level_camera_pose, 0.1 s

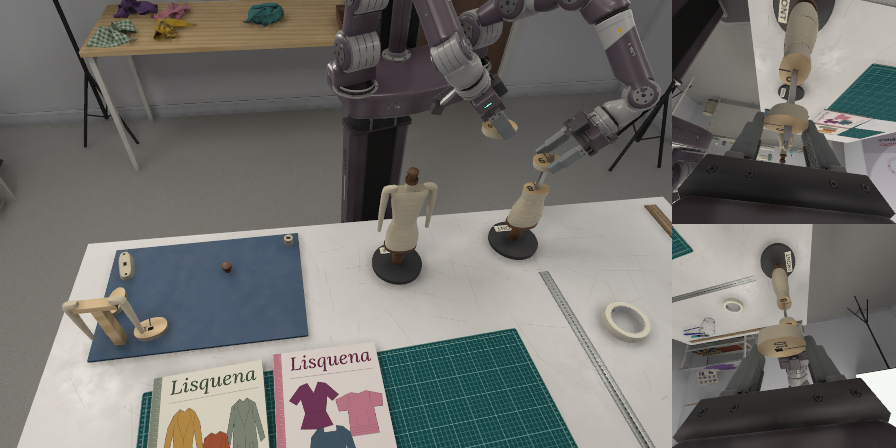R 374 551 818, 67 74 6, -10 1 99, 56. L 526 667 841, -67 74 -8, 12 1 -99, 53. Base. Camera 975, 1 73 68, 100 -1 0
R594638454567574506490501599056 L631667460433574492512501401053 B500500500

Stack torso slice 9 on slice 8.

R594638454567574506490501599047 L632677460433574492513501401044
